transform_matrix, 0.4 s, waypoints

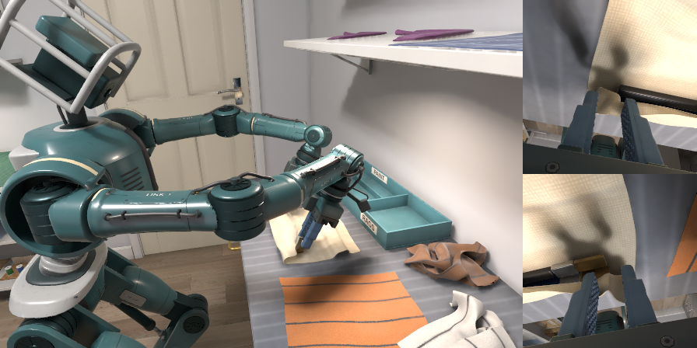R 503 -123 45, -45 1 -89, 0 -100 -1, 24. L 502 79 43, -45 0 -89, 1 -100 0, 24. Base. Camera 345 -774 498, 9 92 -39, 99 -13 -7
right matrix: 0.893 -0.005 -0.449 0.503 0.000 -1.000 0.011 -0.123 -0.449 -0.009 -0.893 0.045; gripper: 0.024
left matrix: 0.891 0.007 -0.453 0.502 0.007 -1.000 -0.002 0.079 -0.453 -0.001 -0.891 0.043; gripper: 0.024
base: 0.000 0.000 0.000

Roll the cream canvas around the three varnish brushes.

right matrix: 0.916 -0.005 -0.401 0.510 0.000 -1.000 0.011 -0.128 -0.401 -0.010 -0.916 0.047; gripper: 0.030
left matrix: 0.914 0.006 -0.405 0.511 0.004 -1.000 -0.007 0.084 -0.405 0.005 -0.914 0.045; gripper: 0.030
